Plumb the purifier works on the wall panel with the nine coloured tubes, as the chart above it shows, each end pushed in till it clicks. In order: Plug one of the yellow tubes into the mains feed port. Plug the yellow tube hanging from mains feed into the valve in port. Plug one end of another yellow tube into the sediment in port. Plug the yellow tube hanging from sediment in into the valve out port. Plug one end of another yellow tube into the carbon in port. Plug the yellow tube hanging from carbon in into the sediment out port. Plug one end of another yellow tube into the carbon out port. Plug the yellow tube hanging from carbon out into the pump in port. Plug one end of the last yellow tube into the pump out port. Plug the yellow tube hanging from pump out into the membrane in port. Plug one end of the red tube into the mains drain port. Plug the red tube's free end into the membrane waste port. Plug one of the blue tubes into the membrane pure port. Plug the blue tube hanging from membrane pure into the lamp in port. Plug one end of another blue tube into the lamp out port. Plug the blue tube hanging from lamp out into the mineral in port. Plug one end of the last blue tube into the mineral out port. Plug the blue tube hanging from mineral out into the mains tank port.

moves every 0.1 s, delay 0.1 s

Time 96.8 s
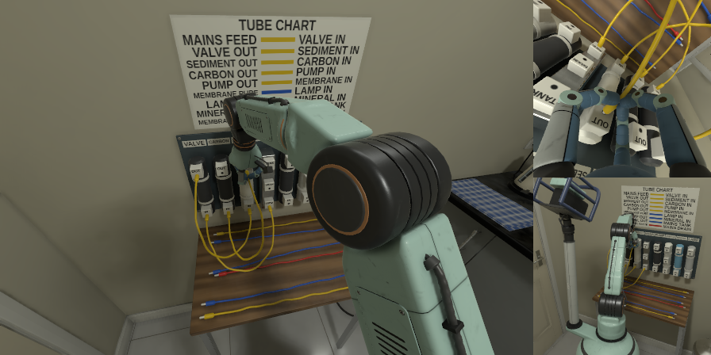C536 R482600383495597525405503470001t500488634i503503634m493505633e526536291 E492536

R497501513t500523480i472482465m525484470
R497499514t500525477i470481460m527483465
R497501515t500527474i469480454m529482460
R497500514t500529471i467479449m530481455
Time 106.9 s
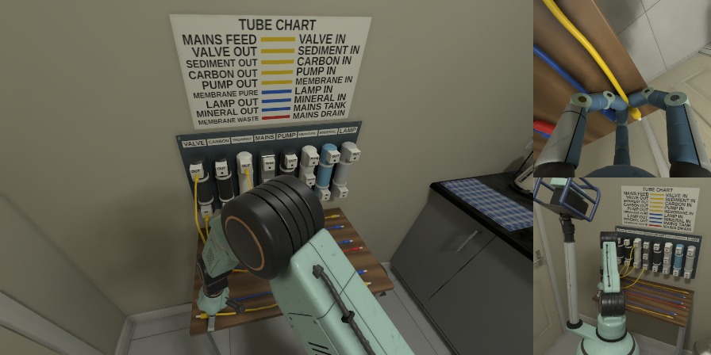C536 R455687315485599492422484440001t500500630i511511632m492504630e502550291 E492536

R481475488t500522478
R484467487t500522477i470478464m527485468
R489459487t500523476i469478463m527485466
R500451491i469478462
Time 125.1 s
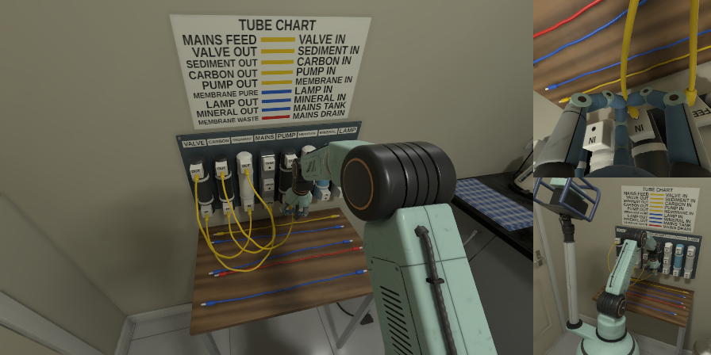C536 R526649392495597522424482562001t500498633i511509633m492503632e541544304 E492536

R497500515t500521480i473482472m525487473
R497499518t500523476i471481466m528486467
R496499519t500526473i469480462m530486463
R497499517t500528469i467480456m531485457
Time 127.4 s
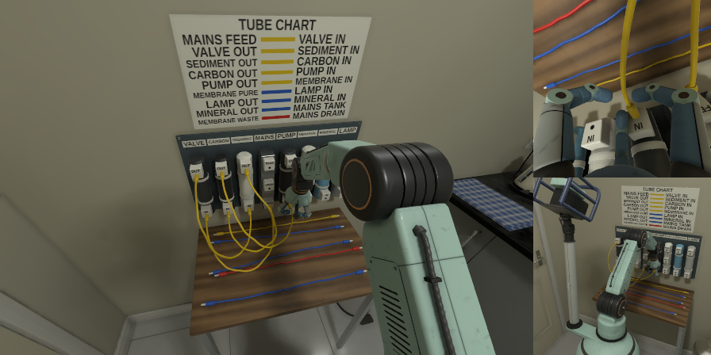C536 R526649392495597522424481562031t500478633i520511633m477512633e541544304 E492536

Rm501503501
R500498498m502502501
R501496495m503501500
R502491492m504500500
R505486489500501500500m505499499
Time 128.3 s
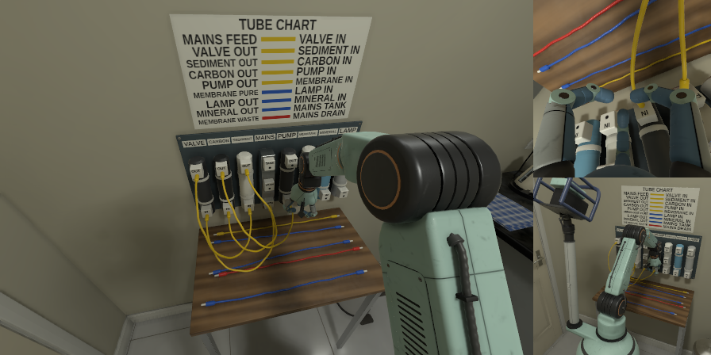C536 R533638385494597524432479570026t500479633i518510633m482511633e546533293 E492536

R549486491499526509500
R554498494499529509500
R554511500500530509500
R552521505500530510500
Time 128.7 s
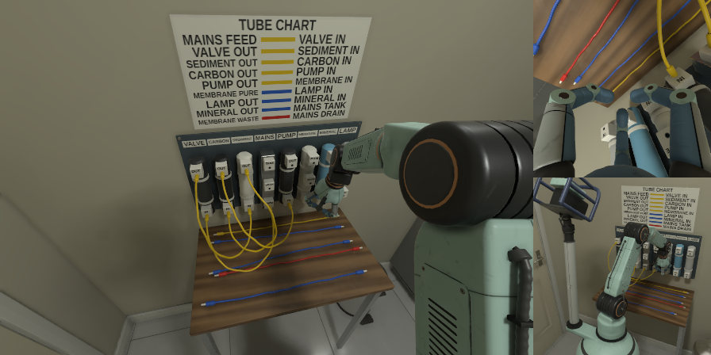C536 R554634382491596526468472591026t500479633i518510633m482511633e555531290 E492536

R546531510500530510500
R540538514500530509500
R531544518500531509500
R522548522500530509500
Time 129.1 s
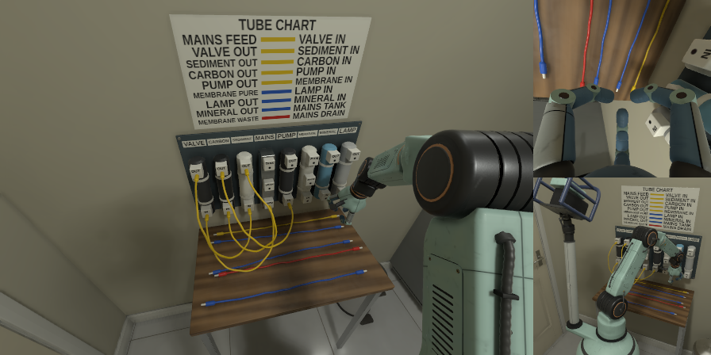C536 R573648387490595530516472595026t500479633i518510633m482511632e563540300 E492536

R510551525501530509500
R500550526501530509500
R493544524501527508500
R489538522501523507500
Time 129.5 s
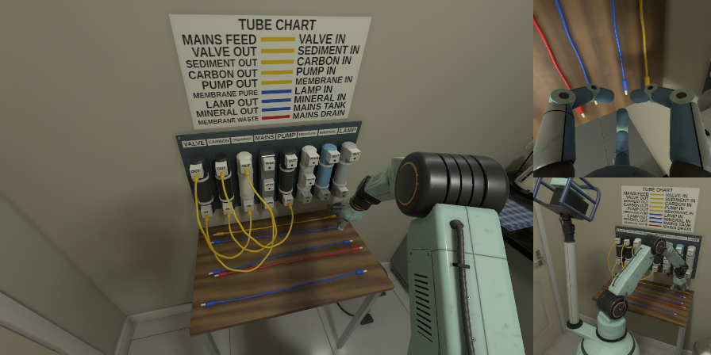C536 R577669397491594534559477577026t500479633i518510633m482511632e566555313 E492536

R488526517501516505500
R490516511501510503500
R494507505501505501500
hold
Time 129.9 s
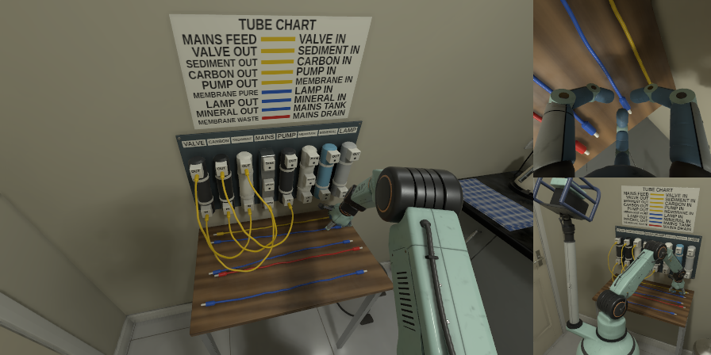C536 R573679404493593537576481562026t500479633i518510633m482511632e565562317 E492536

hold
hold
R500500501
hold
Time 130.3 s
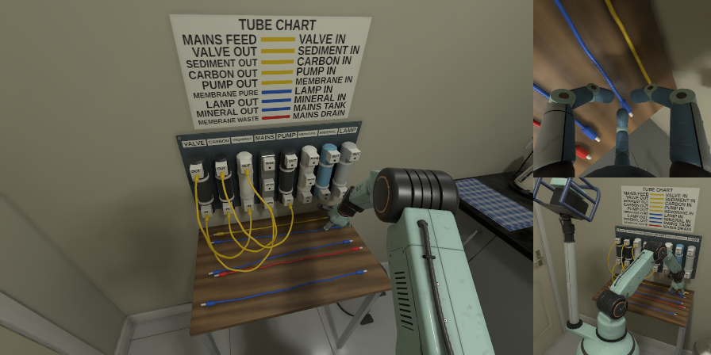C536 R573679404493593537576481562026t500479633i518510633m482511632e565562317 E492536

R500500500
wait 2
R499502504501500501500t500505500i495498500m504497500
R498504510503500501500
R497507516505500501500i495497500m504497500
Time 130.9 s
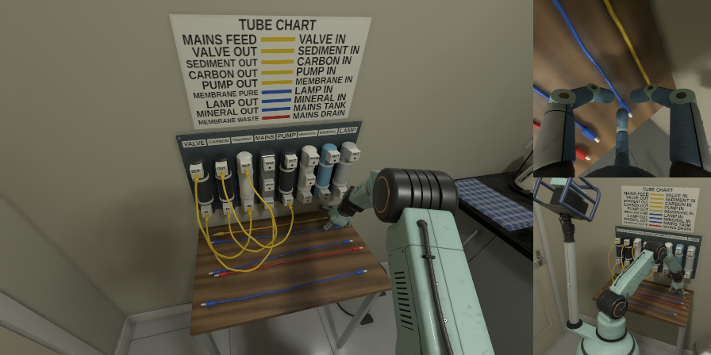C536 R573680405492592538576481562021t500482633i516510633m484509633e565564318 E492536

R496509520506500501500t500504500i496497500m504498500
R496510521507500501500t500504500i496497500m504498500
R497508521507500501500t500504500i495497500m504498500
R497505520507500502500t500505500i495497500m504498500
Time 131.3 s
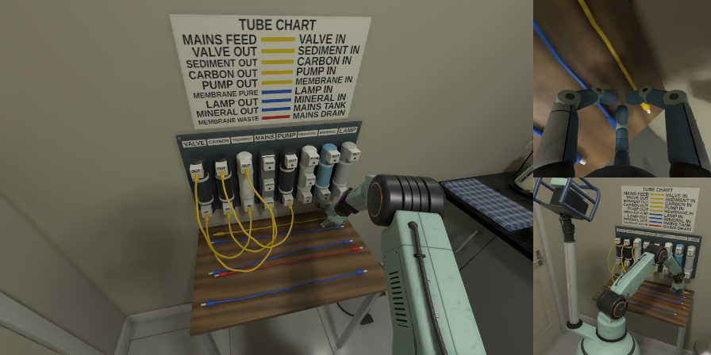C536 R571684414491588546577477560010t500487633i511506633m488507633e565571321 E492536

R496504518507500501500t500505500i495497500m504498500
R497503516507500501500t500505500i495497500m504498500
R497502515506500501500t500505500m504497500
R498502513504500501500t500501499i498499499m501499499
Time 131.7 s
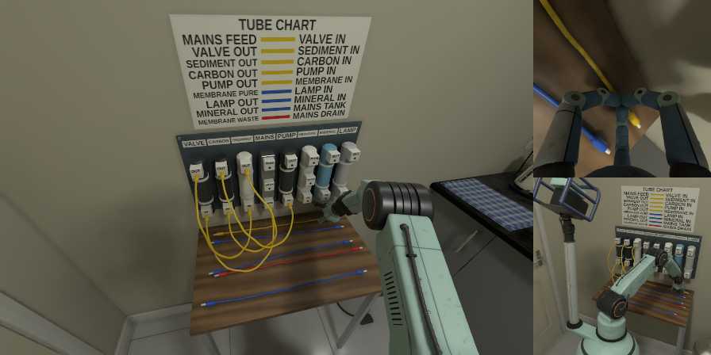C536 R570685421489583554577473557000t500492634i506504634m492505633e565575323 E492536

R498503511t500504497i495497496m504498497
R498504508502500500500m504498497
R499506505t500509494i489493491m511494492
R500506502t500519484i476486474m523487476
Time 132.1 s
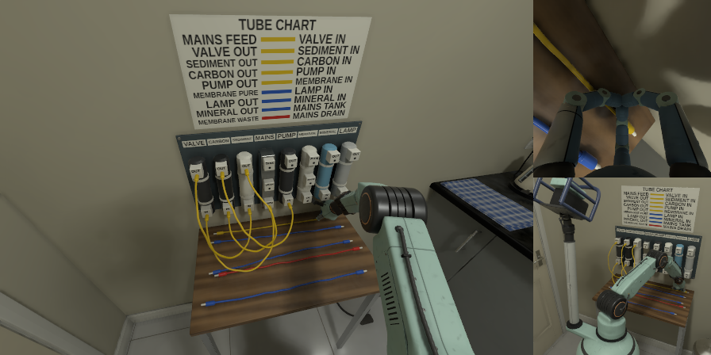C536 R569687426489581557577471556000t500493633i506504634m493504633e564579325 E492536

R500506501t500526473i469482456m530482459
R500505499t500527471i468481452m530482455
R501505496
R501505493t500526472i468481454
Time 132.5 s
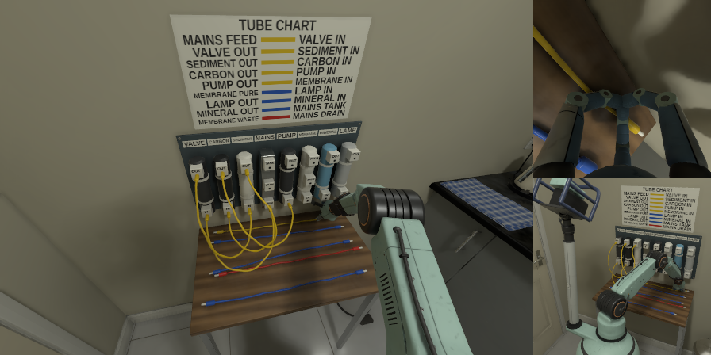C536 R569688426489581558577470556000t500495632i505503632m495504632e565579325 E492536

R502504490499500501500
R502504491
R502503493
R501501495
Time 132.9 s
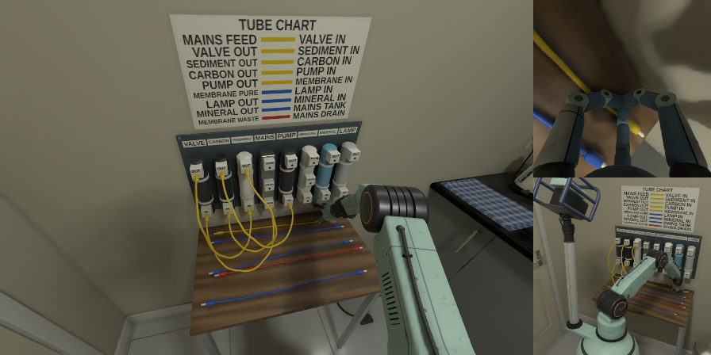C536 R569688423489581557577470557000t500495632i505503632m495504632e565577324 E492536

R500498498
R500496500
R500495500
hold
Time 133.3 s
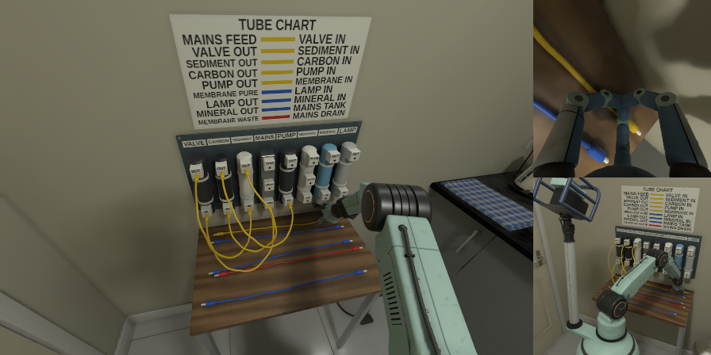C536 R570686422489582557577471557000t500495632i505503632m495504632e565575323 E492536

Ri468481453m530481455
hold
hold
R501500503
R502500505t500523475i470483459m528483461
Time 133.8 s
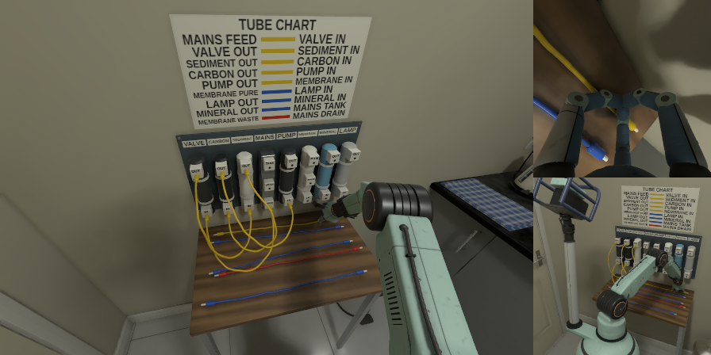C536 R570686422489581557577471557000t500495632i505503632m495504632e565575323 E492536

R503500508t500520479i472484466m526484467
R503501510t500517483i475487472m522487474
R505502509t500513487i479489479m518489480
R506504507t500509490i483492484m514491485
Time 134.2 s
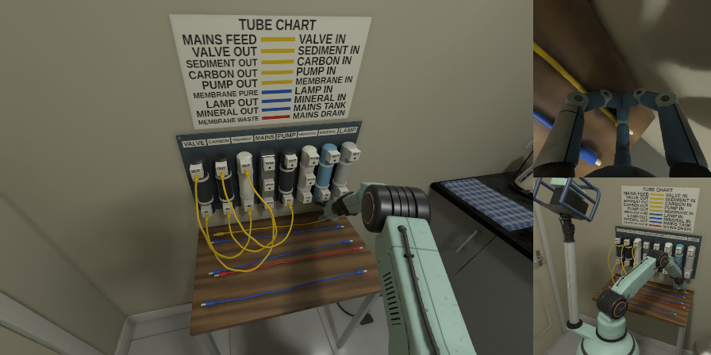C536 R571686425489582557577471557000t500495632i505503632m495504632e566579324 E492536

R507505505t500505494i488495490m509494491
R508506504t500501497i494499495m503497496
R508506502t500498500i498502499m499500499
R506505501m498500500
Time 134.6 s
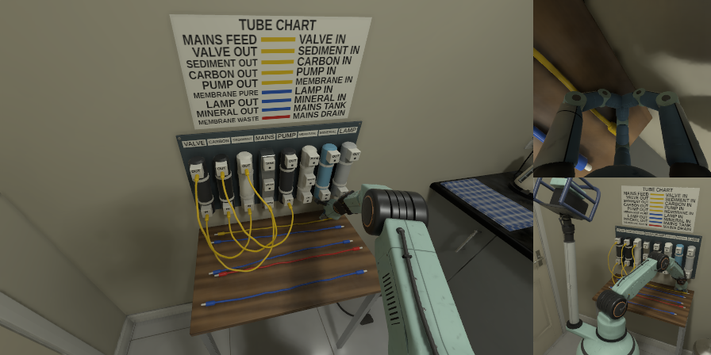C536 R574687427489582557577471557000t500493631i506503632m495504631e568582325 E492536

R505504499i498501499
R504503497m499498499
R503503494t500511491i485492485m512491487
R502503491t500520480i474486467m522485470
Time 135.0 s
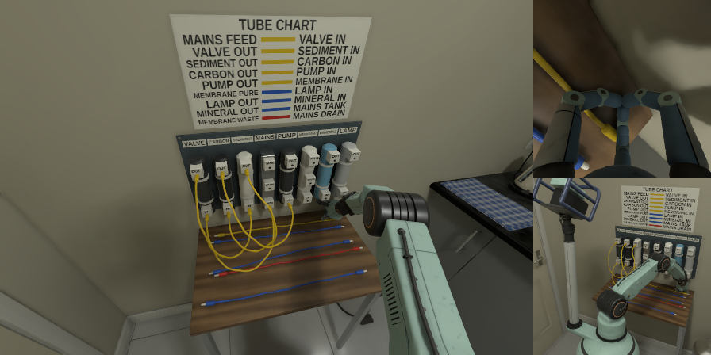C536 R576688427489582557577471557000t500492631i506504632m494505631e568581325 E492536

R501503491t500522477i472486461m525483463
R500503493t500518482i475488469m522485471
R497502496t500514486i478490476m518487477
R494500499t500511490i482492482m514489483
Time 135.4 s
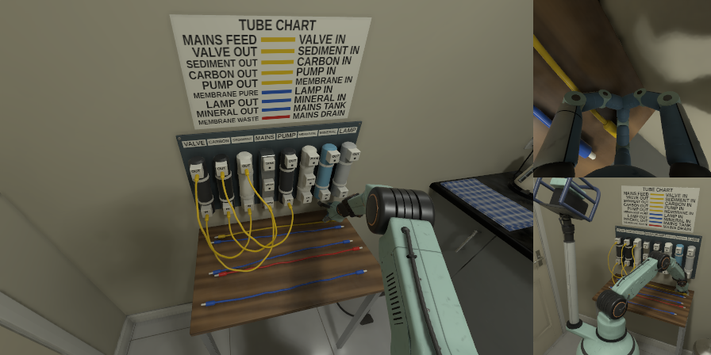C536 R576687423490582557577470557000t500494629i506503630m495505629e568578324 E492536

R491497500t500507493i486494487m510491488
R491494500t500503496i491497492m506494493
R492495499t500500499i496501497m500497498
R494497499t500494503i504506503m494501503
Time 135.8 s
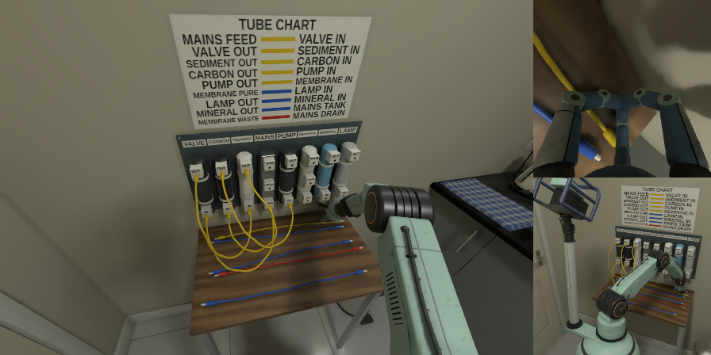C536 R573686423489582557577471557000t500493629i506503629m494504629e567577324 E492536

R496499499m493501503
Rt500495503m494502503
Rt500498501m498501502
Rt500500501i501500501
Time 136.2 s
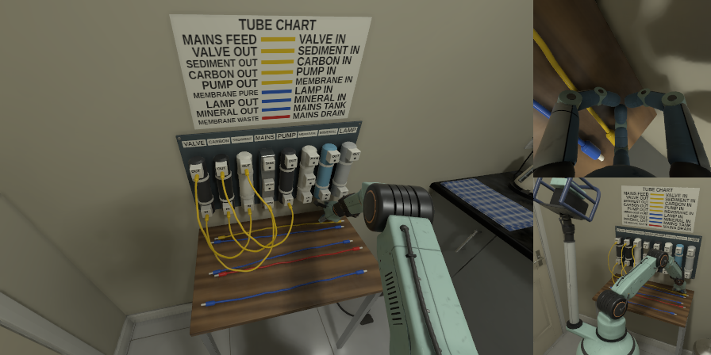C536 R571686422489581557577471557010t500487632i509508632m487505632e566576323 E492536

Rt500497500i504501500m497503500
Rt500509492i489492488m512494488
Rt500520482i476485472m525487472
Rt500525476i471482461m530484462
Rt500518485i477486473m524488473
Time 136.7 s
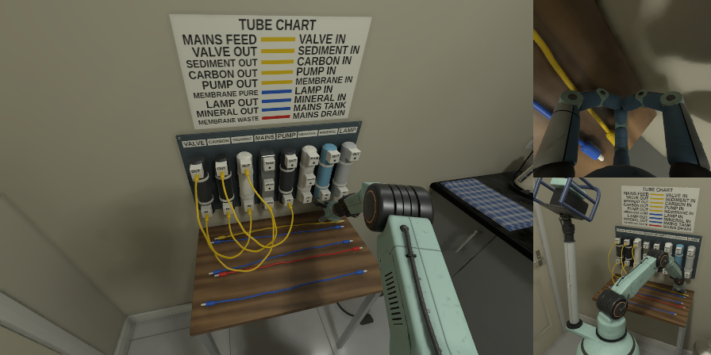C536 R571686422489581557577471557000t500493627i504505626m492503627e566576323 E492536

Rt500515489i481487479m521489479
Rt500512491i484488483m518491483
Rt500509493i487490487m515493487
Rt500506495i491492491m511495491
Rt500502499i496495496m507498496
Rt500498501i500498500m502501500
Rt500494503i506501503m497505503
Rm496505503
Rt500498502
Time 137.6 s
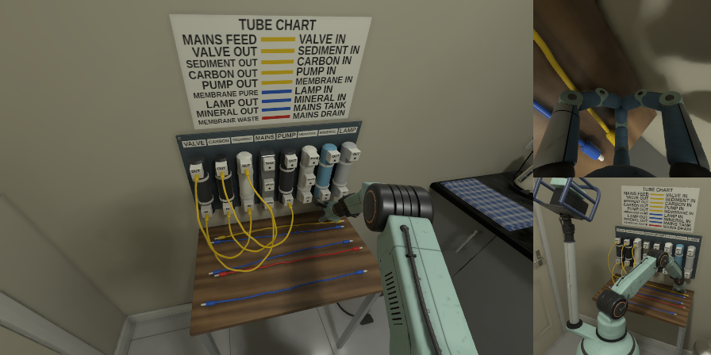C536 R571686422489581557577471557005t500488630i508505630m491506630e566576323 E492536

Rt500510494i488493490m512493490
Rt500521483i476486474m525486473
Rt500524477i473484464m528484463
Rt500519483i476486471m524487471
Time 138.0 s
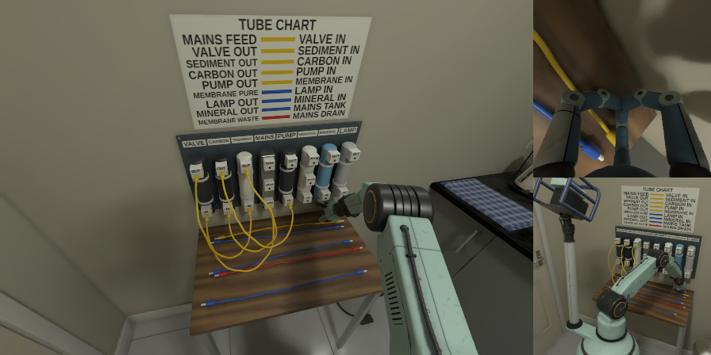C536 R571686422489581557577471557000t500494628i506504628m494504629e566576323 E492536

Rt500515487i479487477m521488477
Rt500512490i482489482m518490482
Rt500510492i484491485m515492485
R501499498498501499500t500505495i489494490m510495490
R502499496495502498500t500493501i502502499m498502499
R502499493492503497500t500484504i513508504m487509504
R504499491490504497500t500484505i515509505m486510505
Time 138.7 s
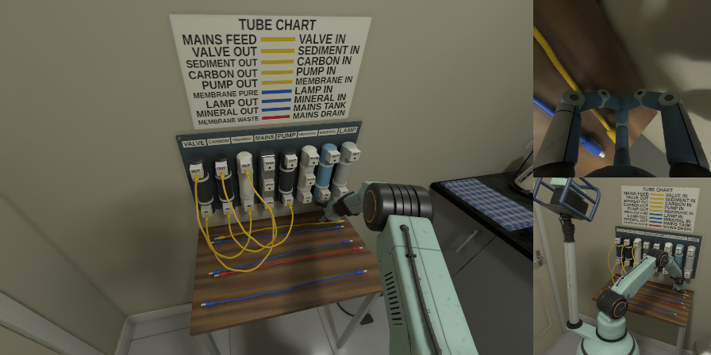C536 R572686421491584553578473557001t500490629i507504628m493504628e565575323 E492536

R506498490490505496500t500490503m489507504
R507499490490506495500i505503502
R507499491490505496500m499500501
R507499491489505496500t500501500i500499500m500499500
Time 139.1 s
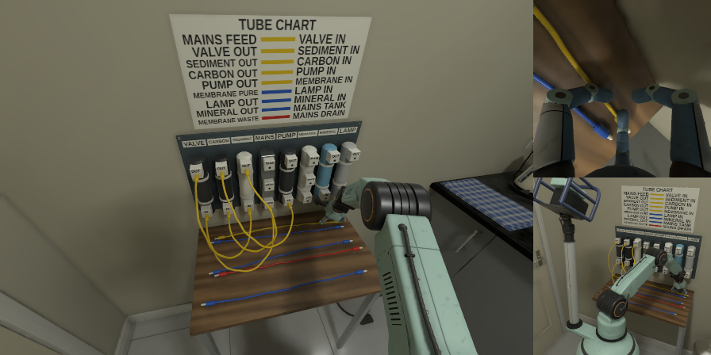C536 R574685417500591540580476555030t500477633i520512633m480512633e564575323 E492536

R508500492491504496500i499499500
R508501493493504497500
R508502494494503498500m501499500
R508502496495502498500t500501500i499499500
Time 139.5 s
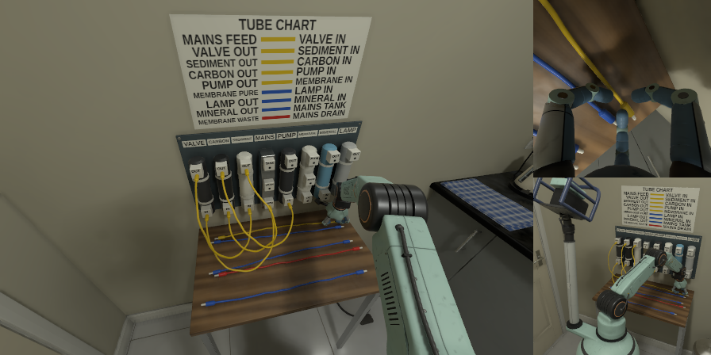C536 R578685413506596529582479552028t500478633i519511633m480512633e563577324 E492536

R507505498m501499500
R504507501
R502507501
R500505501
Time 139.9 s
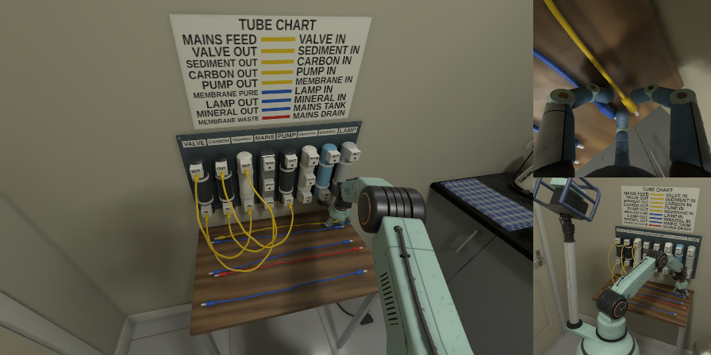C536 R581688412508596525583480552026t500479633i518511633m481511633e564579325 E492536

R500503501
hold
hold
hold
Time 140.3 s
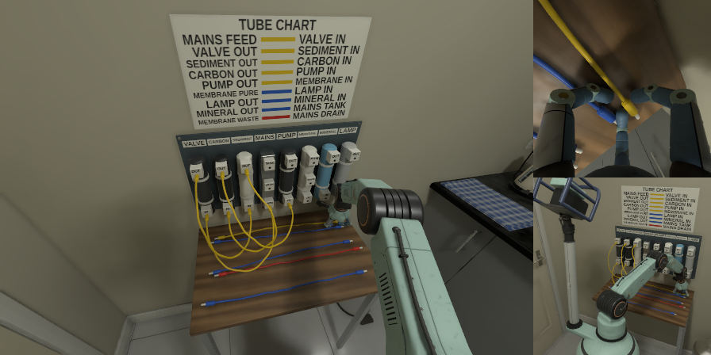C536 R581689413508596525583479552026t500479633i518510633m482511633e564580325 E492536

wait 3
R500501500
Rm501500500
hold
hold
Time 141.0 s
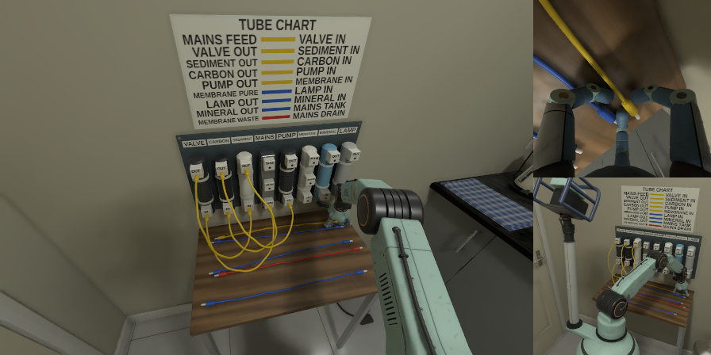C536 R581689413508596525583480552026t500479633i518510633m482511633e564580325 E492536

hold
hold
Rm500499500
hold
Rm499499500
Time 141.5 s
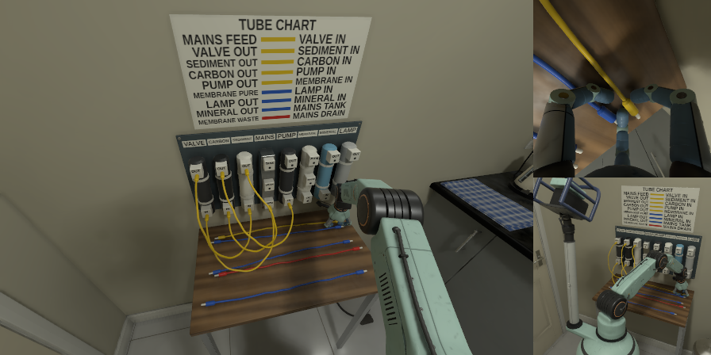C536 R581689413508596525583480552026t500479632i518510633m482511633e564580325 E492536

hold
hold
hold
hold
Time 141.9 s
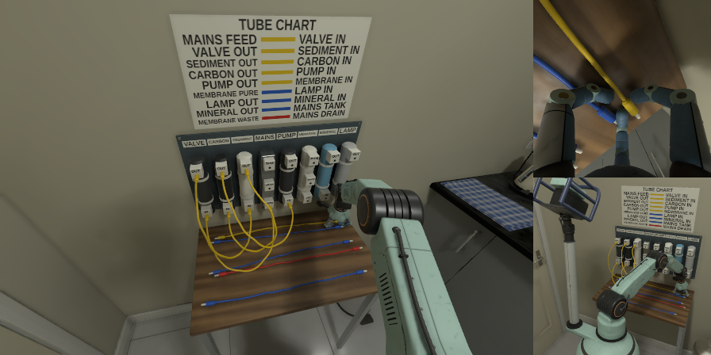C536 R581689413508596525583480552026t500479633i518510633m482510633e564580325 E492536

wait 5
Rt500499500
hold
hold
R501501501t500505500i496498500m504498500
R501501502
Ri496497500m504498500
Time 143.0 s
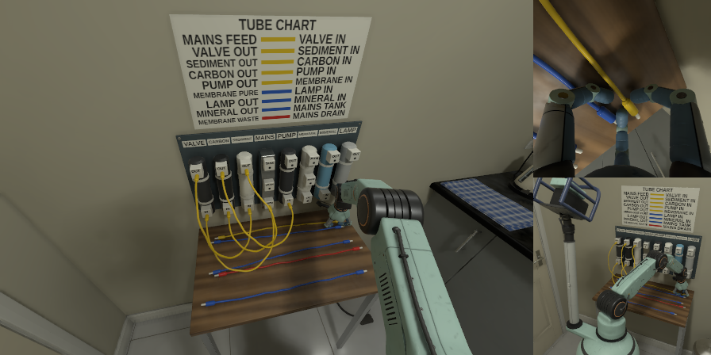C536 R581689413508596525583479552022t500481632i517510633m483510633e564581325 E492536

Rt500504500i496497500m504497500
R500501500i496497500m504497500
Rt500504501i500500499m500500499
Rt500504500i500501499m500501499
